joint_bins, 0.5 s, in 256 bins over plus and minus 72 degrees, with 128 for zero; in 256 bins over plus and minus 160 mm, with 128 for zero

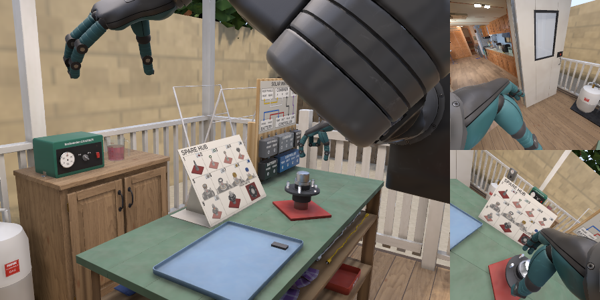R joints 69 76 -75 111 67 -53 28, 548 -344 1119, 0 0 -100, 97 22 0, 73, tips 15 2 124, 24 91 126, 6 91 126, -10 40 66. L joints 74 119 -35 133 80 -94 103, 336 520 1423, 48 -5 -88, -18 -98 -5, 96, tips 15 12 123, 21 -106 124, 4 -106 125, -13 -107 122. Torso joints 576. Base. Camera -222 785 1421, 73 -65 -21, -67 -75 2

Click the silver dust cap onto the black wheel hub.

done
